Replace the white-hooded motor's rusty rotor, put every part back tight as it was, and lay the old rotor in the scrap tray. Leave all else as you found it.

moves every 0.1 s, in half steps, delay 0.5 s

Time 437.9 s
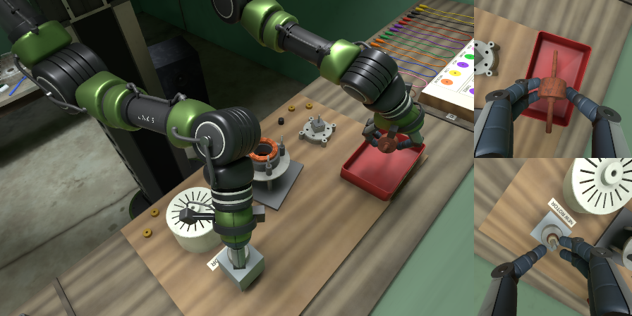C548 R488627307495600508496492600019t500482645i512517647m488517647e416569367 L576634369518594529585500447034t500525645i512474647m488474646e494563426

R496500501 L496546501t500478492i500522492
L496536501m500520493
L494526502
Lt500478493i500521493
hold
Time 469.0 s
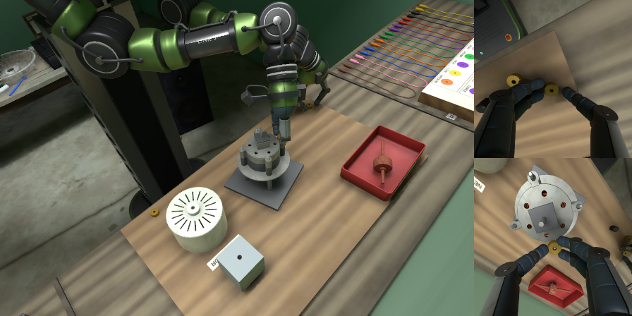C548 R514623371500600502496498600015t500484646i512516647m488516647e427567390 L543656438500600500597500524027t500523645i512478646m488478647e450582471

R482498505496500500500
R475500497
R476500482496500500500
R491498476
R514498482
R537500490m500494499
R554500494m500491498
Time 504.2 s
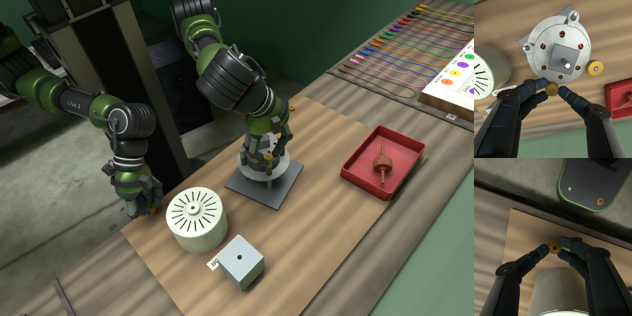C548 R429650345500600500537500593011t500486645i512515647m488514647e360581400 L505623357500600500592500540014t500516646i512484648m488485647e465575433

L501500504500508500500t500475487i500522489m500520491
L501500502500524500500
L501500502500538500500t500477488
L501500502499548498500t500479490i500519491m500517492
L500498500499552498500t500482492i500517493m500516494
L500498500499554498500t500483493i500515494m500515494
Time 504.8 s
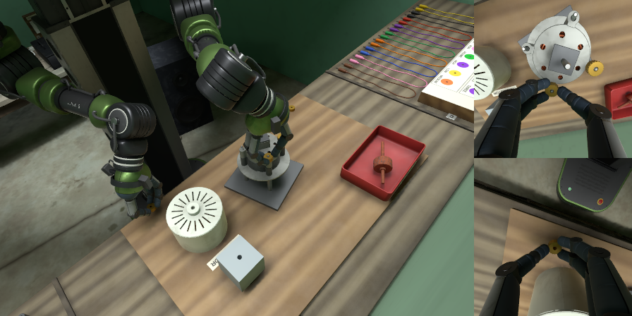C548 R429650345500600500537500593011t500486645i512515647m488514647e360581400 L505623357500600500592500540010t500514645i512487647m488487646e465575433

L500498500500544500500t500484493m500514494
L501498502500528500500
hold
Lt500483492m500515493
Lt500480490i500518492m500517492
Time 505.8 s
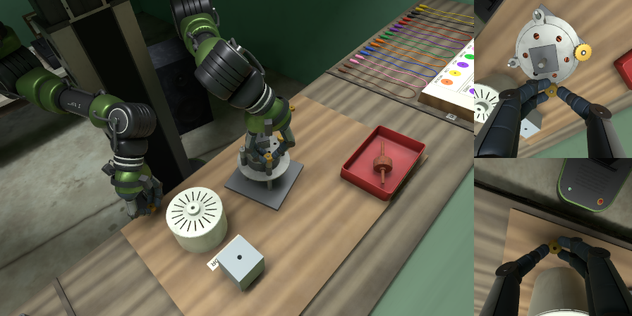C548 R429650345500600500537500593011t500486645i512515647m488514647e360581400 L505623357500600501600500498009t500514644i512488647m488487646e464578440

R530470512500482500500 Lt500503500i500497500m500498500
R552450518500470500500 Lt500503500i500497499m500497500
R568436525500460500500 Lt500507500i500491499m500494499
R575430529500454500500t500505498i500493497 L498486501t500505501i500491500m500493500
R581428531502452499500 L498460501t500504501i500493500
R583432530502452499500 L500428504i500498500m500498501
R580442529502452499500 L502400512
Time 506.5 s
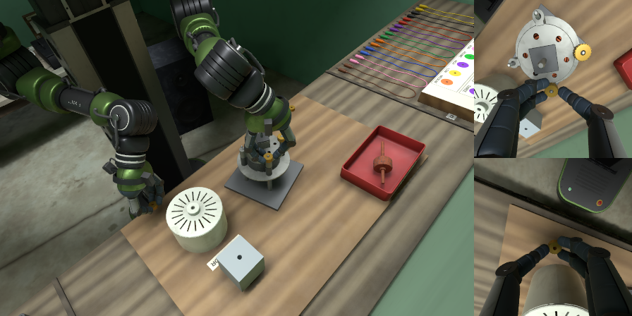C548 R432648346500600500532500595011t500486645i512515647m488514647e360581399 L505623357500600501600500498015t500517644i512485647m488484647e464578440

R580452529500452500500 L510398537i500501500
R580460529500452500500 L520418574
R580464529500452500500 L531452606
R583464530502452499500 L536486626500500500500
R581466531502452499500 L537516629
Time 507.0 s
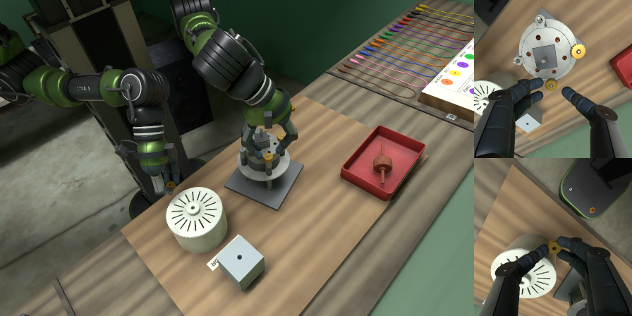C548 R447635351500600500501500600011t500485645i512515646m488513647e365582396 L505617357500600500600500498028t500523645i512477647m488478647e464577439

R581466531502452499500 L537540627
R580466529502450499500 L534558622
R580464529502450499500 L532570616
R579466527502452499500 L531576612
R575468527500452500500 L531580612
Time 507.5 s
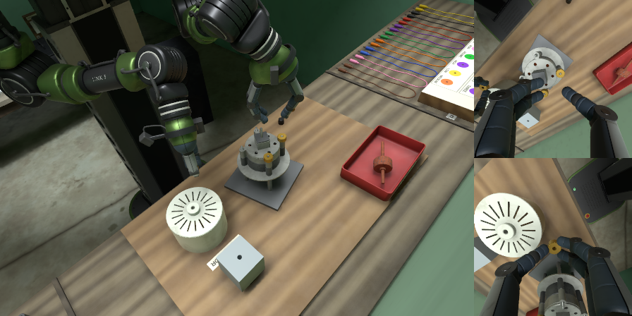C548 R463627357499600501469499595011t500485645i512515646m488513647e374582392 L510605373500600500600500498027t500523645i512478647m488478647e463580447

R570474524500456500500 L531582612
R567484523500460500500 L531582612
R555492519501468497500t500507498i500495498 L530582611499498498500
R536498514 L528582611
L528582609
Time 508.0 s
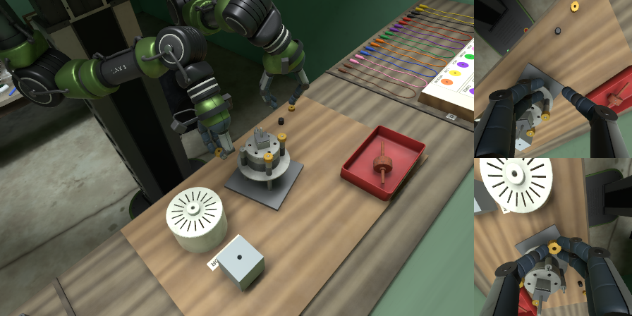C548 R479621362498600502440498580011t500485645i512515646m488513647e385582390 L517617397500600500600500498027t500523645i512478647m488478647e457582466

L528582609
L526576599
L522568584
L515552561
L507532536
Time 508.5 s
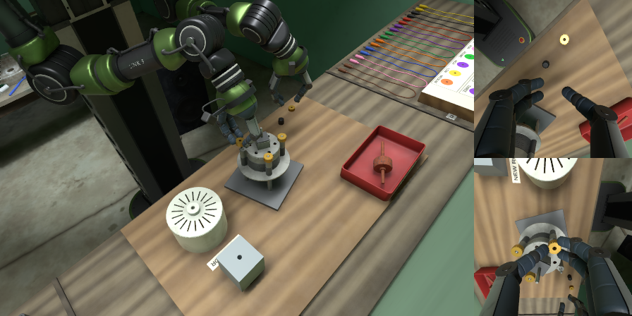C548 R490618366498600501423498564011t500486646i512515646m488513647e394580389 L524634418500600500600500499027t500523645i512478647m488478647e446581478

hold
L500504506
hold
hold
hold
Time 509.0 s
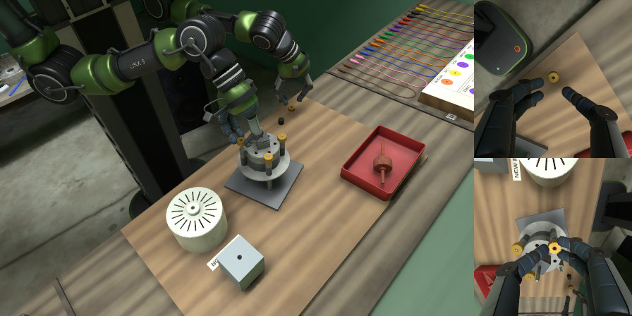C548 R491618366498600501423498563011t500486646i512515646m488513647e394580389 L528647435500600500600500499027t500523645i512478647m488478647e437580479

hold
hold
R496498500 L497498499
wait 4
R497504499 L498518501
R495508498 L498536501
R495514498 L498544501
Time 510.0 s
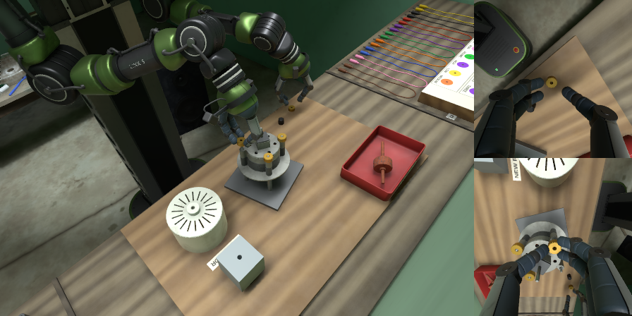C548 R490618366498600501423498563011t500486646i512515646m488513647e394580389 L529649436500600500600500499027t500523645i512478647m488478647e437580479

R496516500 L498538501
R498520501 L498524501
R498520501500502500500 L498512501500500500500
R498516501501516502500
R497508499500532500500
R496502500500544500500
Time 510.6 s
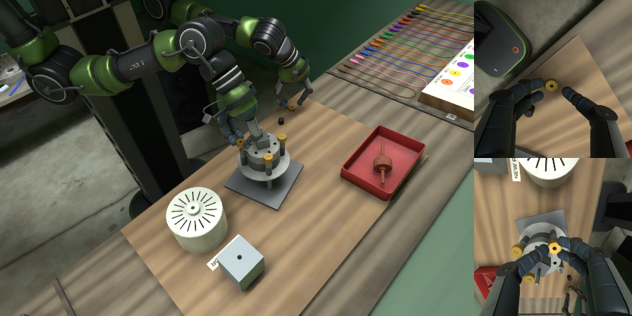C548 R490619366498600501423498563011t500486646i512515646m488513647e394581389 L529653436500600500600500499027t500523645i512478647m488478647e437580478

R496500500500550500500
R496500500500552500500
R496500500500550500500i500496499
R496500500498538501500
hold
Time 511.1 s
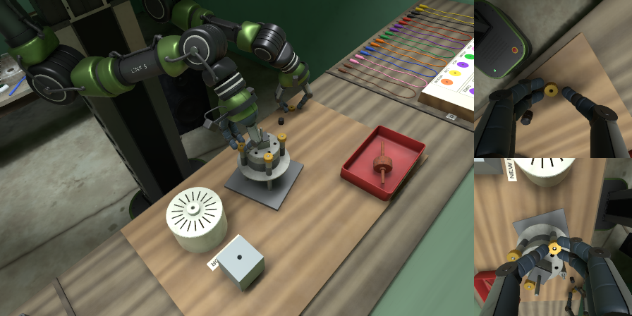C548 R490623366498600502427497568011t500486646i512515646m488513647e394580389 L529656436500600500600500499027t500523645i512478647m488478647e438580478

hold
hold
hold
hold
Rt500503499i500498500m500497499
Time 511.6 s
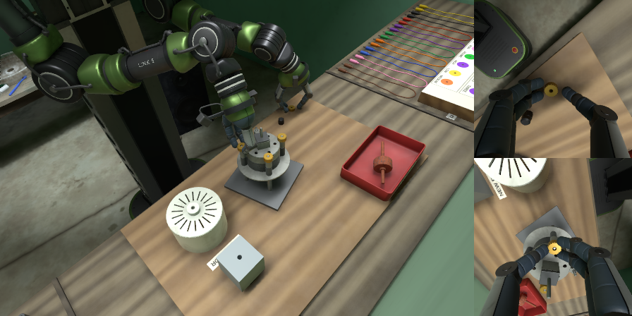C548 R490623366499600502453498588011t500486646i512515646m488513647e397580389 L529656436500600500600500499027t500523645i512478647m488478647e438580478

Rt500500499i500499500m500499500
Rt500498500i500502500m500502500
Rt500497500i500503500m500503500
Rt500496500i500505500m500504500
Rm500504500
Ri500501500
Rm500502500
R494498500499500498500
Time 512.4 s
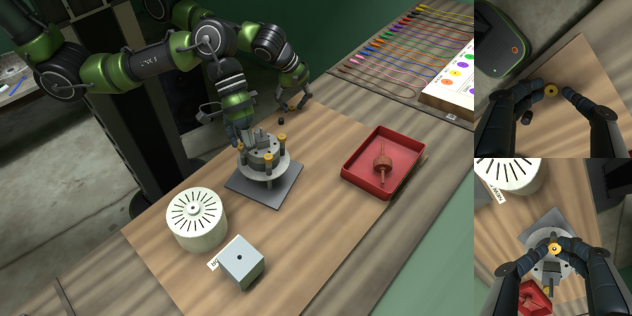C548 R490623366499600502457498590013t500484646i512515647m488514647e398580390 L529656437500600500600500499027t500523645i512478647m488478647e438580478

R484498498497500497500
R480500488
R484500476
R501500476
R522498489
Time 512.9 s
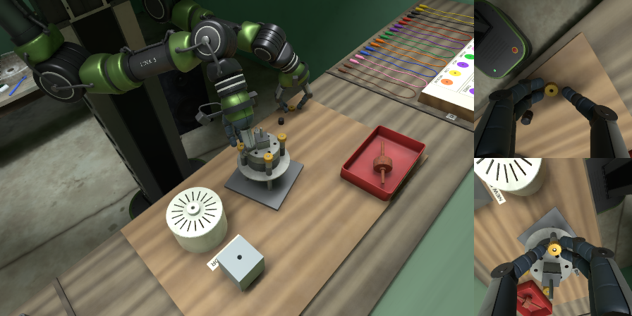C548 R490623366499600502457498590022t500480646i512519647m488519647e398580390 L529656436500600500600500499027t500523645i512478647m488478647e438580478

R539498506m500495498
R552500518m500491498
R538500532m500489497
R509498550
R475498546i500491498m500499500
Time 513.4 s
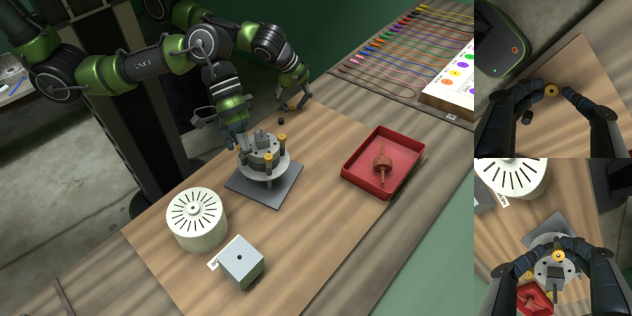C548 R488623363500600500457499590025t500480646i512519647m488525648e396580389 L529656437500600500600500499027t500523645i512478647m488478647e438580478

R455498522m500502501
R445498496i500498500
R438498479i500501500
R449502468i500501500 Lm500500499
R485500456t500509498
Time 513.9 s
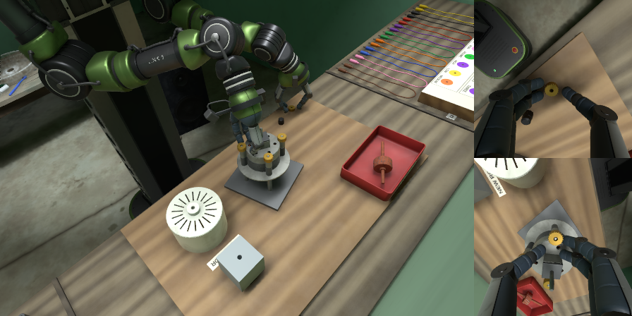C548 R494623368499600500457500590022t500480646i512521647m488516646e402579390 L529656436500600500600500499027t500523645i512478647m488478647e438580478

R523498461
R548498479t500501500
R555500502
R560498517 Lm500500501
R538498532m500492498
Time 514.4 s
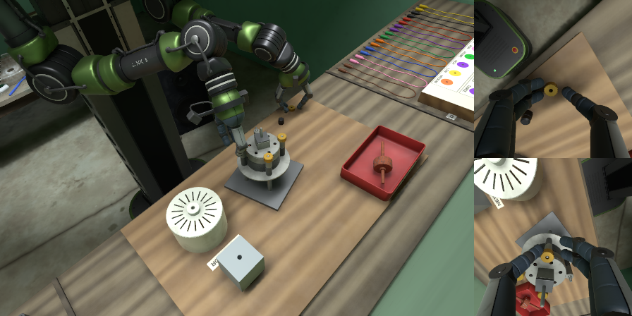C548 R485623366500600500457500590024t500478646i512519647m488519647e393581390 L529656436500600500600500499027t500523645i512478647m488478647e438580478

R507498551i500495499
R474500544i500490498m500498499
R455500522i500494499
R445498496i500498500
R439498481i500501500 Lm500500499
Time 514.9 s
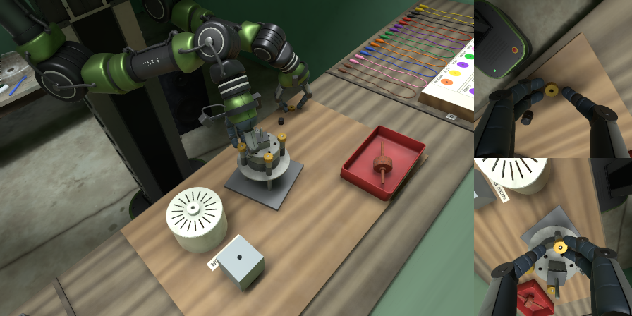C548 R493623365499600501456499590027t500480646i512527648m488522647e400579389 L529656436500600500600500499028t500523645i512478647m488478646e438580478

R449502468t500505498
R485500456t500509497
R523498459
R547498477t500501500
R555500502
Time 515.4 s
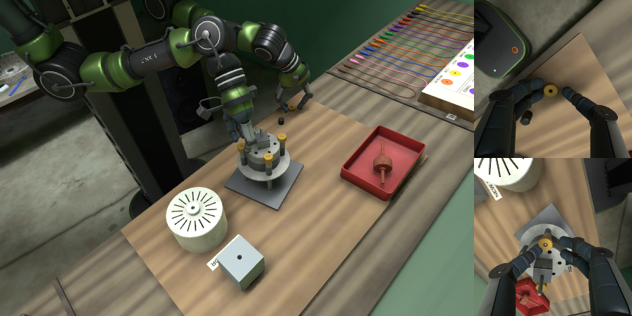C548 R489623369500600500456500590027t500474647i512518646m488518646e397580391 L529656437500600500600500499028t500523645i512478647m488478647e438580478

R560498517m500495499
R538498532m500491498
R506498549i500494499m500495499
R472500545i500490498m500499500
R453500523
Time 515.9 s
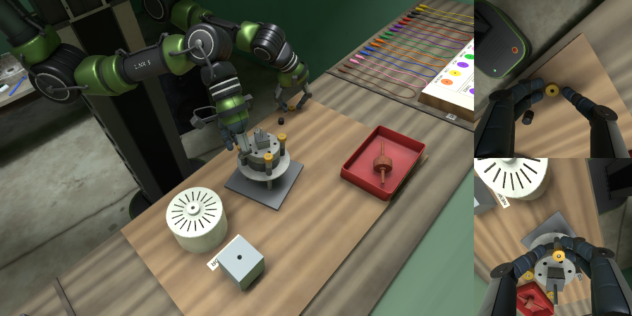C548 R489623363500600501456499590025t500481645i512519647m488526648e396580389 L529656437500600500600500499028t500523645i512478647m488478646e438580478

R445498496i500498499
R439498481i500501500
R449502468
R485500456t500509498 L496498500t500501500
R523498459
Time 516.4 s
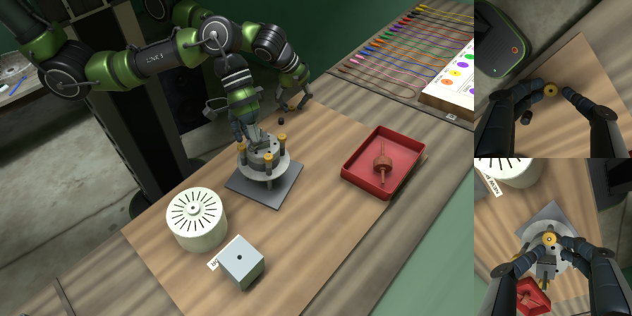C548 R492623370500600500457500590022t500480645i512519647m488518646e400579390 L529656436500600500600500499027t500523645i512478647m488478646e438580478

R547498477t500502499
R555500502t500499500
R560498517
R538498532m500491498
R506498549i500494499
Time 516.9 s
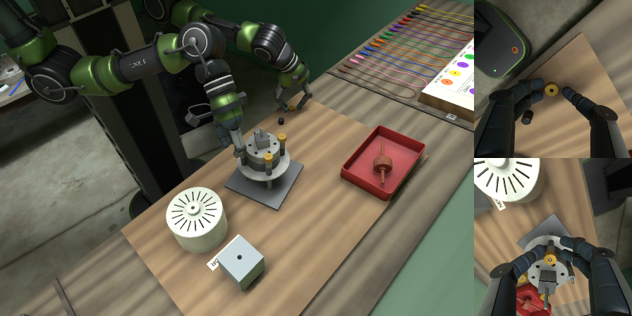C548 R485623365500600500457500590022t500480645i512519646m488519646e392581390 L529656436500600500600500499028t500523645i512478647m488478646e438580478

R472498545i500490498m500498500
R453500523m500501500
R445498496i500498499
R439500481i500501500m500501500
R449502468t500506499
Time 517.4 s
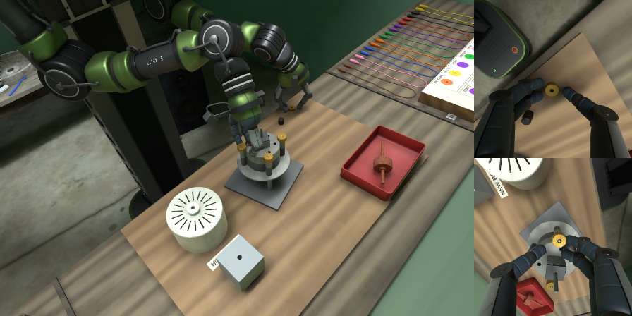C548 R494623366499600500456499590025t500480645i512526648m488519646e401579389 L529656436500600500600500499028t500523645i512478647m488478646e438580478

R485502456t500509498
R523498459
R548498479t500501500
R555500502
R559498518
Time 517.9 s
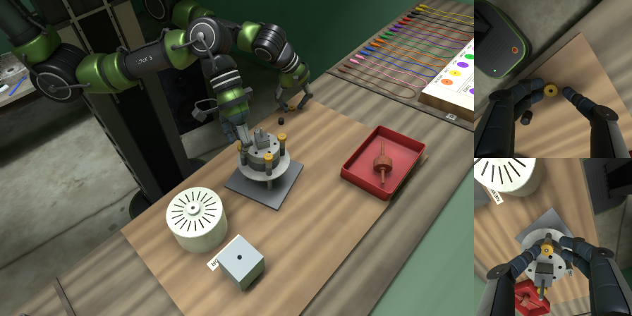C548 R487623368500600500456500590028t500474647i512518646m488519646e395580390 L529656436500600500600500499028t500523645i512478647m488478646e438580478

R538498532t500499500m500491498
R506498549i500494499
R472498545i500490498m500498500
R453500523i500494499m500501500
R445498496i500499500
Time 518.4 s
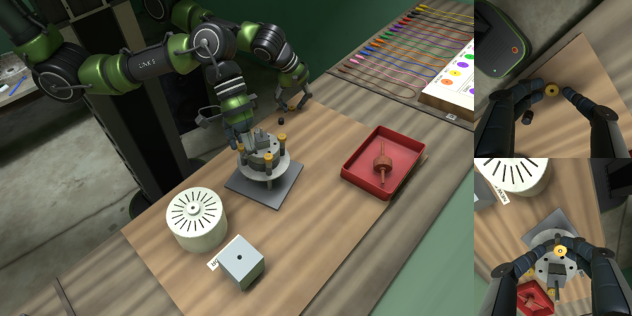C548 R491623364499600500456499590025t500481645i512521647m488525648e398580389 L529656436500600500600500499028t500523645i512478647m488478646e438580478

R438500479
R449502468t500506499
R485502456t500509498 Li500501500
R523498459
R547498477t500501500
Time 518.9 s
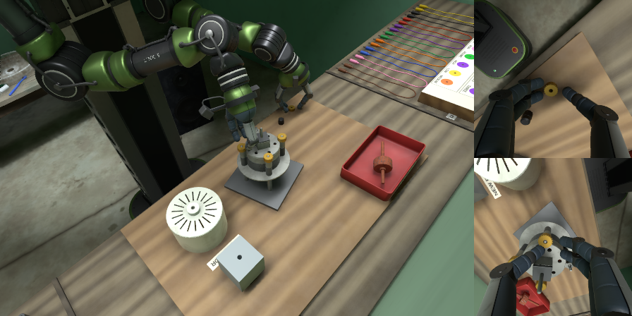C548 R491623370500600500456500590024t500477646i512518646m488518646e398580391 L529656436500600500600500499028t500523645i512478647m488478646e438580478

R555500502
R561498519m500494499
R539498534t500499500m500491498
R506498549i500494499m500494499
R472498545i500490498m500499500
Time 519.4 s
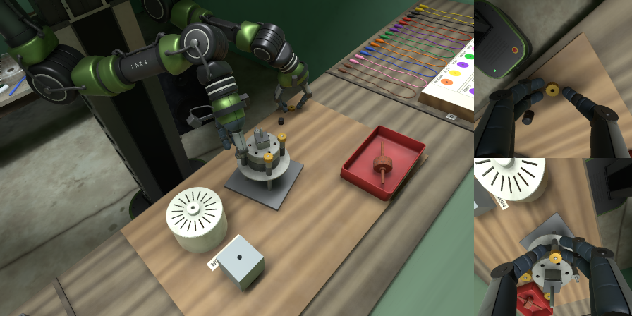C548 R487623363500600500457500590022t500481645i512519646m488522647e394581390 L528656436500600500600500499028t500523645i512478647m488478646e438580478

R452500521i500495499
R445498496i500499499
R438500479i500501500
R455502477t500505499
R497502482t500508498 Li500499500
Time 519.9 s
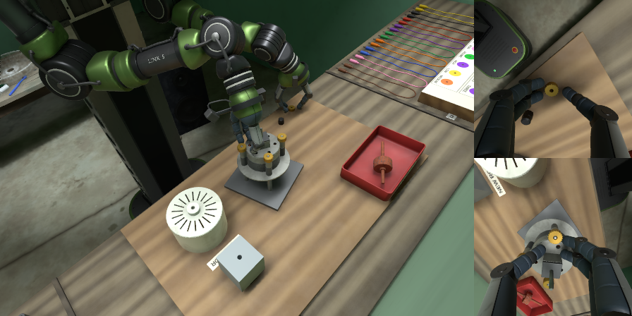C548 R494623368499600500457500590022t500480645i512521647m488518646e402579390 L529656436500600500600500499028t500523645i512478647m488478646e438580478

R529500487t500507499
R533498491t500502500
R520500496
Rt500499500
hold
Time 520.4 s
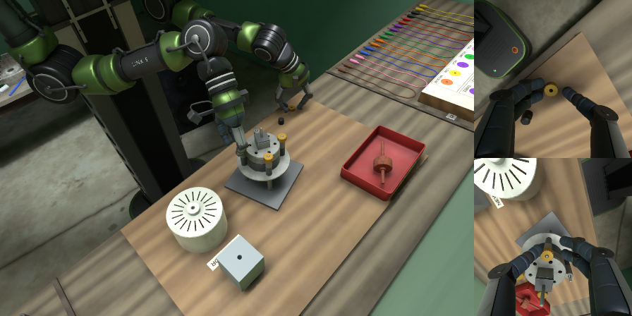C548 R485623367500600500457500590024t500477646i512519646m488518646e393581390 L529656436500600500600500499028t500523645i512478647m488478646e438580478

Li500501500
hold
R493498498 Lt500495500i500505500m500504501
R484498498 L500500500500498500500i500505500
R480498488 Lt500495500i500505500m500504500
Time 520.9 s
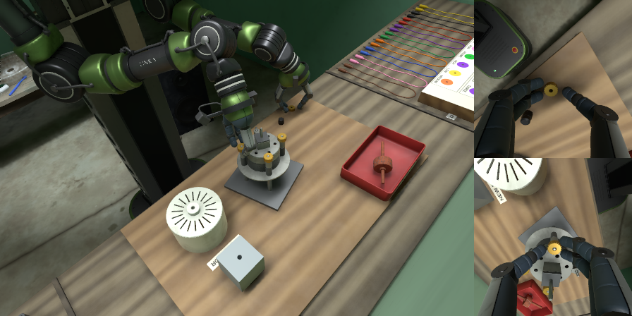C548 R490623366500600500457499590021t500481645i512519646m488518646e397580390 L529656436500600500600500499028t500523645i512477647m488478646e438580478

R486500475 L498498501500500500500t500495500i500505500m500506500
R503500475 Lt500495500i500505500
R522498489 Lt500495500i500505500m500505500
R539498506 Lt500501500i500506500m500506500
R552500518m500491498 Lt500498499i500502499m500502499
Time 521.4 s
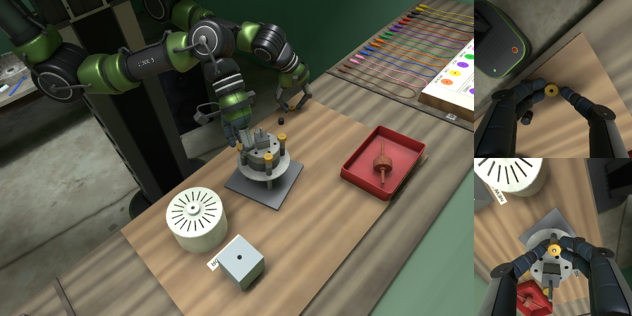C548 R489623365500600500457500590021t500480645i512519646m488518646e397580390 L529656436500600500600500499021t500519645i512481647m488480647e438580478

R538498532m500489497 Lt500494497i500504498m500504498
R509498550i500494499m500492498 Lt500491497
R475498546i500490498m500499500 Li500504498m500504498
R455500522m500502501 Li500505498
R445498496499500498500i500498500 L496494501i500507498m500505498
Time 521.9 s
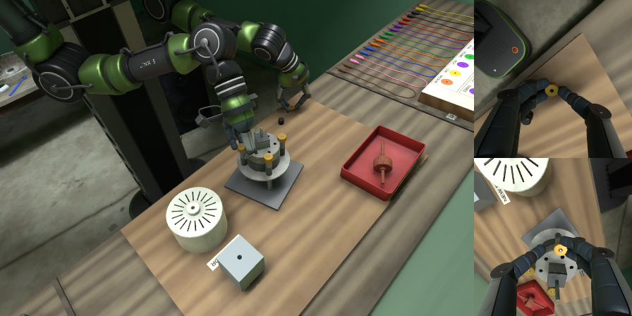C548 R491623363499600500456499590026t500480645i512521647m488525648e398580389 L529656436500600500600500499014t500517646i512486647m488486647e438580478

R438498479i500501500 L496486500t500495498
R448504466 L497474499
R483506455t500506499 L496462500
R523500459t500506499 L498462501
R546498480t500502500 L500472500
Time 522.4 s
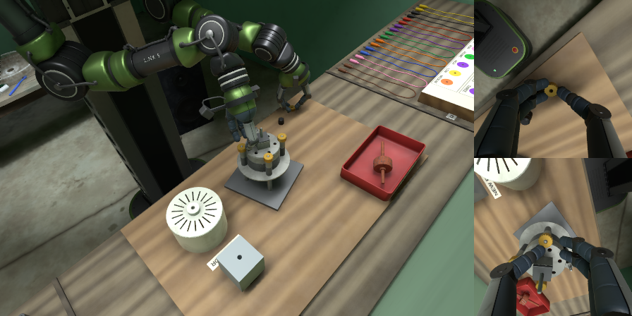C548 R491623370501600500456500590023t500478646i512518646m488518646e398580391 L529656436500600500600500499012t500514645i512485647m488486646e438580478

R555498504t500499500
R561498519t500499500
R540498532t500499500m500491498
R509496550i500495499
R472498545i500490498m500498499
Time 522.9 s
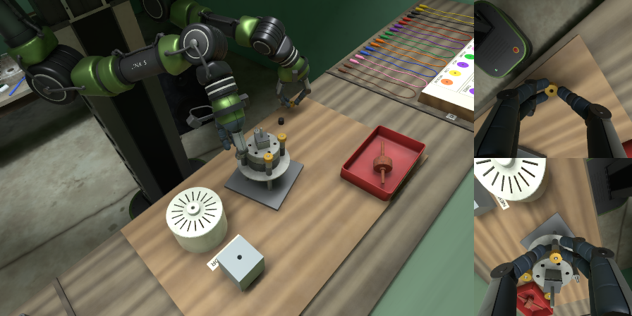C548 R487623363500600500456500590022t500481645i512519647m488522647e394581390 L528651436500600500600500499012t500515645i512486647m488486646e437580479

R452500521m500501500
R444498494500500500500i500498499m500501500
R438500479i500501500
R452506476
R495510481t500506499
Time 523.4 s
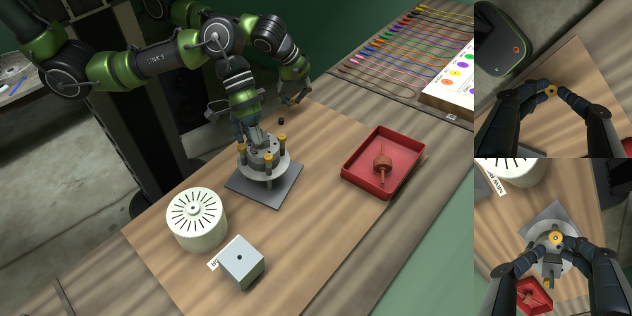C548 R494623368500600500457500590023t500480645i512521647m488518646e401579390 L529650436500600500600500499012t500515645i512486647m488486646e437580479

R529506487
R536500493t500502500
hold
Rt500499500
hold
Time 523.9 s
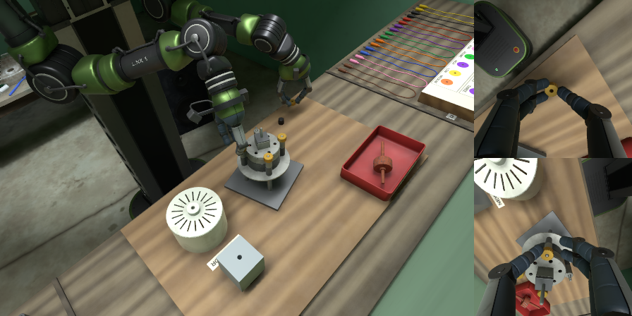C548 R485623367500600500456500590024t500478646i512519646m488519646e393581391 L529650436500600500600500499012t500515645i512486647m488486646e437580479

hold
hold
hold
Rt500504500i500496500m500496500
hold
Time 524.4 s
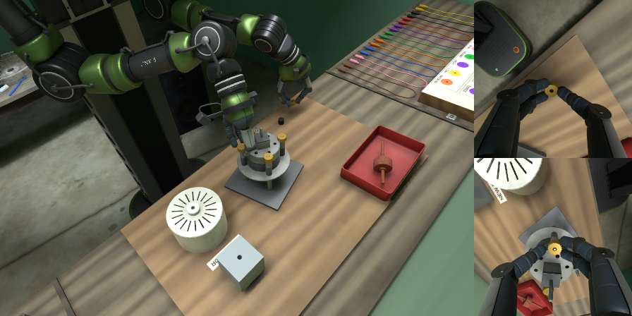C548 R490624366500600500457500590021t500480645i512519646m488519646e397580390 L529650436500600500600500499012t500515645i512486647m488486646e437580479

Rt500504500i500495500m500496500
Rt500505500i500495500m500495500
Ri500501500m500500501
Rt500504499i500497499m500497499
Rt500513494i500489496m500489496
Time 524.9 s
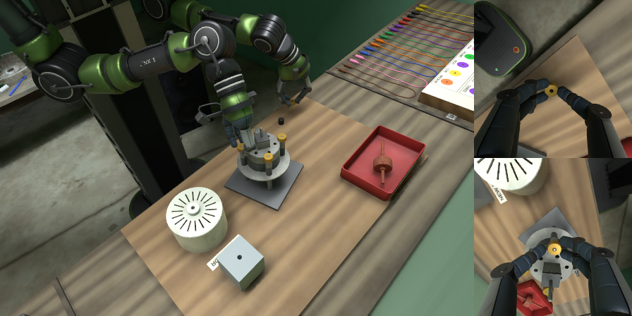C548 R490623366500600500457500590019t500481645i512518646m488517646e397580390 L529650436500600500600500499012t500515645i512486647m488486646e437580479

Rt500521488i500481492m500482491
R498500501500502500500t500524487i500480491m500480491
R496498501500516500500i500480491m500479490
R496498501500532500500i500481492m500480491
R496498501500544500500i500482492
R496498501500550500500 Li500507497m500504499
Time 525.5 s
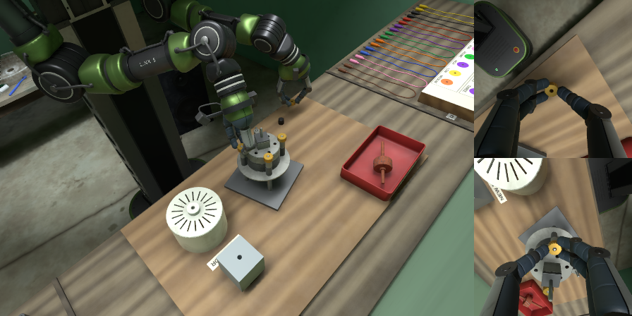C548 R490623366500600500457500590011t500486645i512514646m488514647e397580390 L529650436500600500600500499012t500515645i512486647m488486646e437580479

R496498501499554498500
R496498501499552498500
R498498501498538501500
hold
R498498501
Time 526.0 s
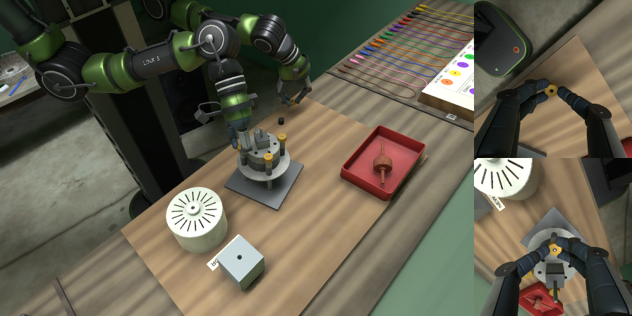C548 R490624366500600500472500596009t500487644i512512646m488514646e399579390 L529650436500600500600500499012t500515645i512486647m488486646e437580479

R498498501500504500500
hold
hold
Rt500518492i500487495m500484494 L485482478500494500500
Rt500506497i500495498m500494498 L470464451500488500500
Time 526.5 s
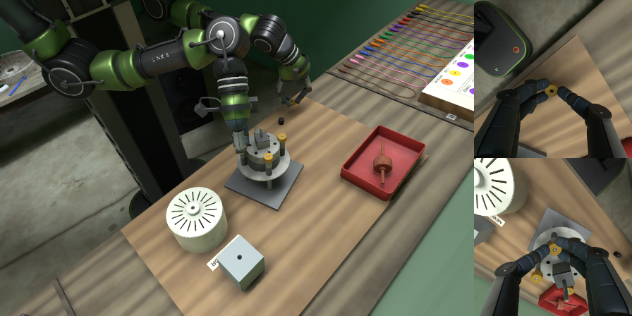C548 R490624366500600500497500600009t500487644i512512646m488514646e403578390 L529650436500600500600500499012t500515645i512486646m488486646e437580479

Rt500499500i500501500m500501500 L455446423500482500500
Rt500498500i500502500m500502500 L449434406500478500500
Rt500498500i500503500m500503500 L443428398501476502500
R497496499t500497500i500504500m500504500 L440426395499474503500
R491478493t500487500i500514500m500513500 L439424393499474503500
R483460483500496500500t500487501i500514500 L437424394499474503500
